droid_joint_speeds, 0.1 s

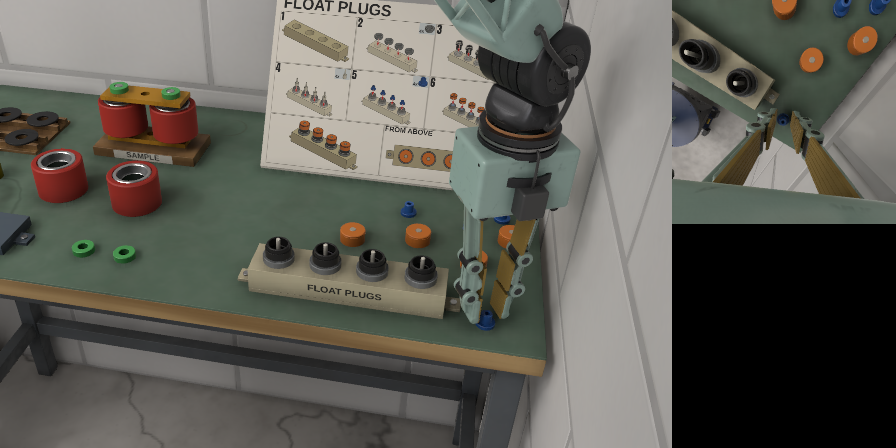R joints 45 54 82 0 44 -71, 668 -649 37, 0 0 -100, 42 -91 0, 29. Torso joints 163. Base. Camera -65 -571 661, 80 14 -58, 18 -98 2

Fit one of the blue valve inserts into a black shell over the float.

[0.00, 0.00, 0.00, 0.00, 0.00, 0.00, 0.95, 0.000, 0.000, 0.000, 0.00]
